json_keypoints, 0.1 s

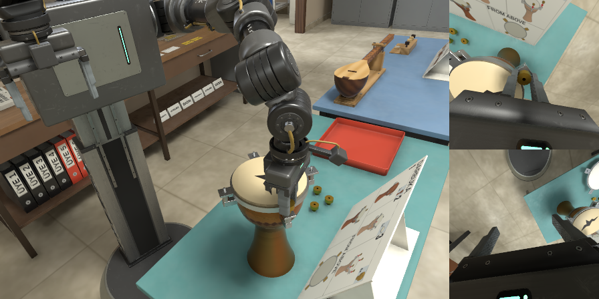R 360 -143 545, 0 0 -100, 0 100 0, 110. L 666 144 309, 0 0 -100, 37 -93 0, 26. Base. Camera 989 -207 780, -69 45 -57, 60 79 -10
{"right": {"points": [360.0, -143.3, 665.0, 360.1, -208.0, 544.8, 360.0, -78.0, 545.1]}, "left": {"points": [665.5, 143.6, 429.4, 674.2, 122.1, 309.3, 657.1, 165.3, 309.4]}, "base": [0.0, 0.0, 0.000]}

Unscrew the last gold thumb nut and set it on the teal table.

{"right": {"points": [359.4, -143.1, 665.2, 359.6, -207.8, 545.0, 359.6, -77.8, 545.3]}, "left": {"points": [664.9, 143.0, 429.0, 681.0, 131.0, 309.0, 648.7, 155.3, 309.1]}}
